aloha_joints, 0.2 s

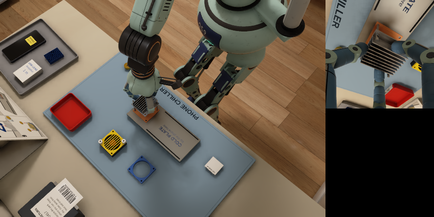R joints -24 26 106 -5 41 11, 428 194 103, 0 0 -100, 96 27 0, 41, tips 0 -28 146, 26 13 146, -26 14 146. Torso joints 275. Base. Camera 602 598 888, -23 -40 -89, -86 51 -1
[-0.414, 0.462, 1.842, -0.084, 0.715, 0.199, 0.29, 0.000, -0.028, 0.146, 0.026, 0.013, 0.146, -0.026, 0.014, 0.146, 0.275, 0.000, 0.000, 0.000]

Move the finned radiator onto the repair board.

[-0.418, 0.421, 1.824, -0.081, 0.773, 0.196, 0.18, 0.000, -0.018, 0.142, 0.011, 0.006, 0.140, -0.013, 0.008, 0.141, 0.275, 0.000, 0.000, 0.000]
